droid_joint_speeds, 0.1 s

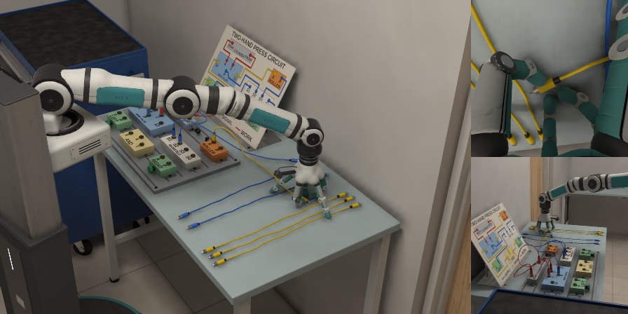R joints 38 91 25 0 64 -45, 639 -451 2, 0 0 -100, 99 13 0, 23, tips 0 -20 133, 105 -34 136, 11 16 132, -11 16 132, -105 -34 136. Torso joints 793. Base. Camera -770 -1561 1346, 58 59 -55, 71 -70 0

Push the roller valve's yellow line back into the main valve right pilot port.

[0.00, 0.00, 0.01, 0.00, 0.00, 0.00, 0.79, 0.000, 0.000, 0.000, 0.036, -0.008, -0.031, 0.000, 0.000, 0.000, 0.000, 0.000, 0.000, 0.000, -0.002, -0.011, 0.001, 0.000, 0.000, 0.00]
